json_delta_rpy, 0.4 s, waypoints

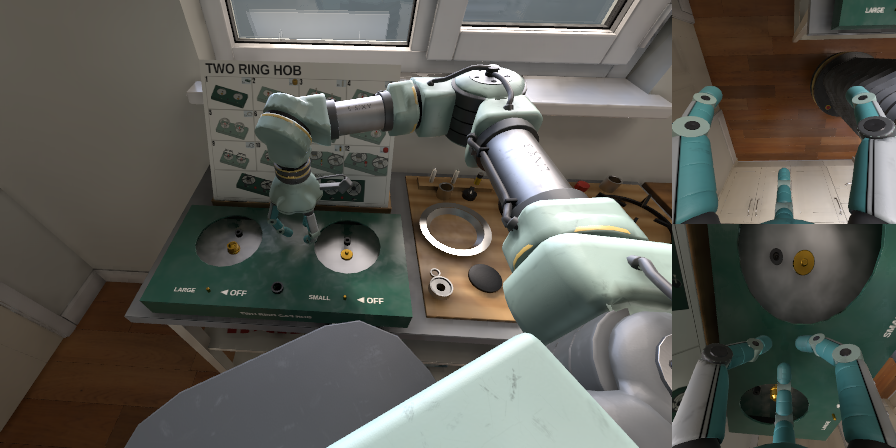R 479 -135 93, 1 0 -100, -66 75 0, 33, tips 0 -24 146, 21 12 146, -21 13 146. L 419 370 286, 0 0 -100, 0 -100 0, 142, tips 0 82 147, 71 -41 147, -71 -41 147. Base. Head -25 49. Camera 96 -33 556, 59 -28 -75, -43 -90 0

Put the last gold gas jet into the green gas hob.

{"right": {"position": {"x": -61.5, "y": -124.5, "z": 0.0}, "rotation": {"roll": -0.1, "pitch": 0.1, "yaw": 39.8}, "index": {"index_x": 0.2, "index_y": 0.3, "index_z": 0.1}, "middle": {"middle_x": -0.2, "middle_y": 0.0, "middle_z": 0.0}}, "left": {"position": {"x": 0.0, "y": 0.6, "z": -0.2}, "rotation": {"roll": 0.1, "pitch": 0.0, "yaw": 0.0}}, "base": {"forward": -0.1, "left": 0.1, "turn_left": 0.0}}
